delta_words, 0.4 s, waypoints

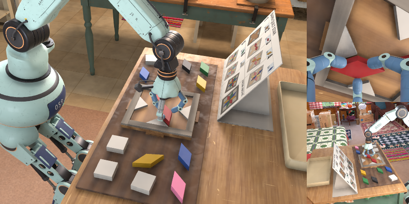R 66 705 842, 2 100 -1, 32 0 95, 41, tips 0 -30 133, 23 13 132, -25 13 132. Base. Camera 750, 2 62 79, 100 -4 0

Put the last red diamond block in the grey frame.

R down 8 close 15t500502499i496500498m507497497 B500500500
